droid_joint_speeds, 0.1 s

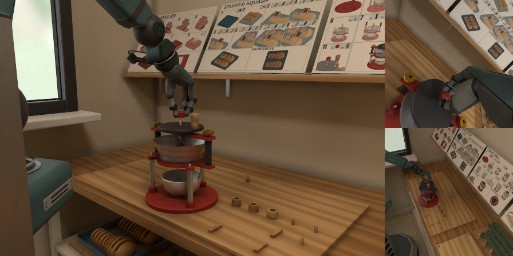R joints 41 0 126 16 0, 416 -293 263, 1 0 -100, 75 -66 0, 16, tips 15 30 124, 24 61 125, 7 61 125. Torso joints 650. Base. Camera -472 -366 382, 98 4 -18, 4 -100 0

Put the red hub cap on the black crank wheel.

[0.01, 0.02, 0.05, -0.12, 0.01, 0.99, 0.000, 0.000, 0.000, 0.000, 0.000, 0.000, 0.000, 0.000, 0.000, 0.000, 0.000, 0.000, 0.00]
